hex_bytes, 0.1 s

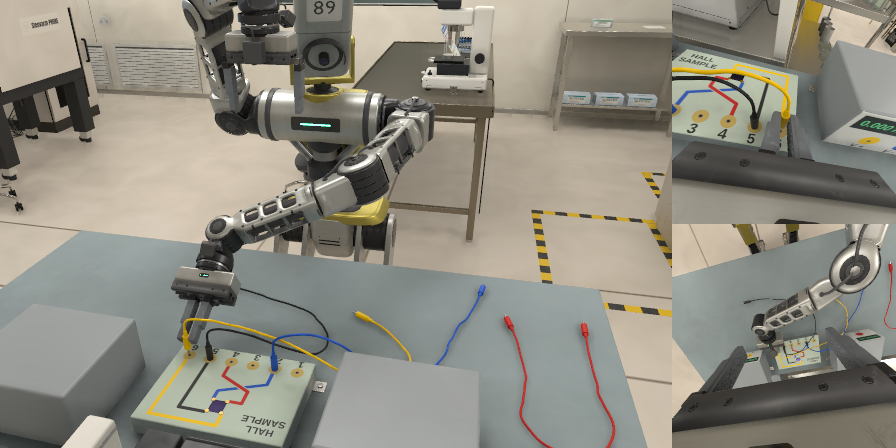R -128 255 948, 0 100 0, 97 0 -24, 110. L -269 611 756, -21 50 -84, -97 0 25, 11. Base. Camera 684, -1 46 89, 100 2 0

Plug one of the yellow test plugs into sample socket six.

8008008008008008000007DF805813800800800FF0800800800
